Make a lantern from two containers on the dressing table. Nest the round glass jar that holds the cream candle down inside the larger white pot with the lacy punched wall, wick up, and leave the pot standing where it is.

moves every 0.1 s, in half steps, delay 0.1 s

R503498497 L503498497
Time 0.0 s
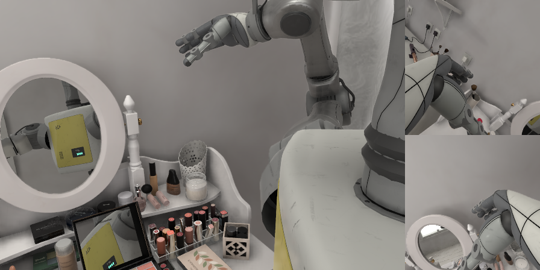C519 R489515420412548495488487598104t509490633i525612635m507613635r489613631e576554444 L379527304504543590600503494104t509510633i525388635m507387635r489387631e431566200

Ri499500500m500498500
Ri497500500m499479498r500489501
Ri494500500m498453484r499455493
Ri493500499m500442458r499437468
Rm501459454r500448443
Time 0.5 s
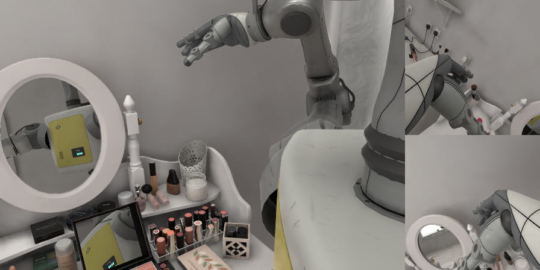C519 R489515420412548495488487598088t509490633i520612635m505575626r488581629e576554444 L379527304504543590600503494104t509510633i525388635m507387635r489387631e431566200

Rm502483468r500477450
Rr501495477
Rm500499493r501499493
Rm500500495r501500497
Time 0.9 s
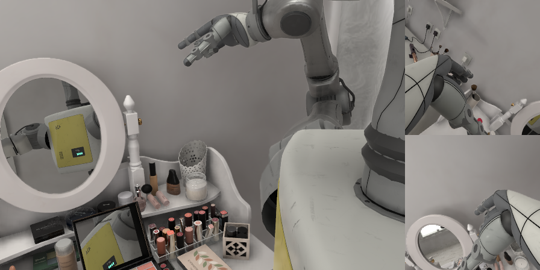C519 R489515420412548495488487598074t509490633i517612634m507547585r488543574e576554444 L379527304504543590600503494104t509510633i525388635m507387635r489387631e431566200

R501500498t501504501i500492502
R497506507501502498500t501507501i499489502
R493514518502502494500t502510500i500487501
R486526533502504488500t502510500i500489500
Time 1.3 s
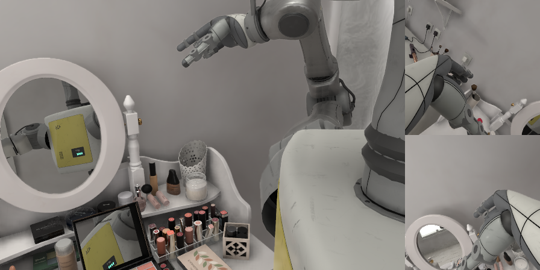C519 R488516421413548496488487598063t510496634i516603636m507547580r489543571e576554444 L379527304504543590600503494104t509510633i525388635m507387635r489387631e431566199

R482538545501508483500t502510500i500490500
R477552554502512478500t502510500i500490500
R477564556505512475500t502510500i500490500
R483574553504514473500t502511500i500489500
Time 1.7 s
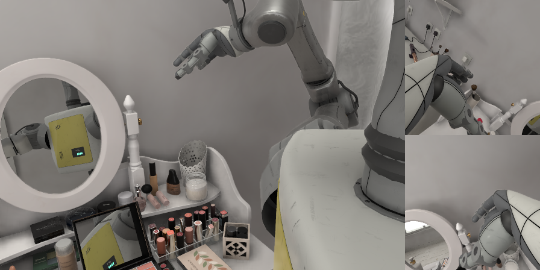C519 R484526431420560501492487599043t512509634i516589636m507547580r489543571e579556443 L379527304504543590600503494104t509510633i525388635m507387635r489387631e431566199

R488578547504516470500t502511500i500489500
R494580536505516468500t502509500i500489500e509472495
R500580526504516467500t501508500i500489500e510464498
R507580516504516467500t501507500e500466503
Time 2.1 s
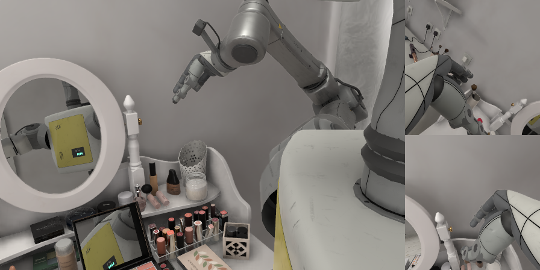C519 R482543441435575511499485599024t514521634i517576636m507547580r489543571e582554441 L379527304504543590600503494104t509510633i525388635m507387635r489387631e431566199

R511580509505514468500t501508500i500494499e493464502
R513582506505514468500t502509500i500495499
R516580503504514467500t500502500i500494499
R518580500504516467500t501515495i503481494m500500497r500501498
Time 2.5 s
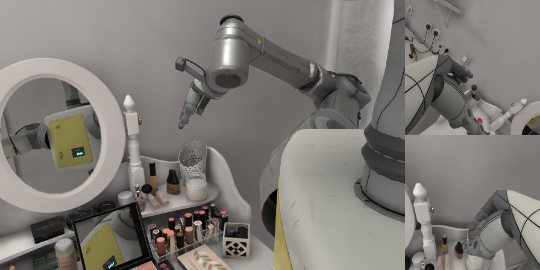C519 R484561444455587519506482598010t515531634i517568635m507547580r489543571e582548441 L379527304504543590600503494104t509510633i525388635m507387635r489387631e431566199

R518580500505516465500t500501500i500500501m500501500r500501500e459470518
R517580501504514467500t500501501i499505502m500500501r500500501e451480519
R515578504504514467500
R512570507504514470500t500506499i501494498m500500499r500499500
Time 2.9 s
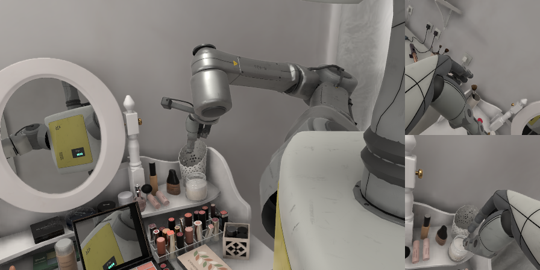C519 R488579445479595525511477597006t516534634i517564635m507547580r489544571e575543444 L379527304504543590600503494104t509510633i525388635m507387635r489387631e431566200

R510564510503512474500t500501500i500501500m500500499e442468515
R506552515502510478500e449484512
R503542515502508481500m500500501e453482511
R503530513501506486500e461480507
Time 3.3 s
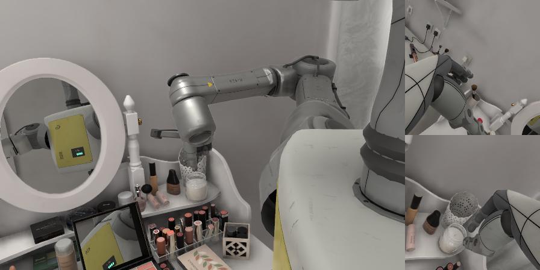C519 R491592448499596528515472595004t516535634i517565635m507547580r489543571e565537447 L379527304504543590600503494104t509510633i525388635m507387635r489387631e431566199

R501520508502504491500
hold
R503500500
R504496498500500500500
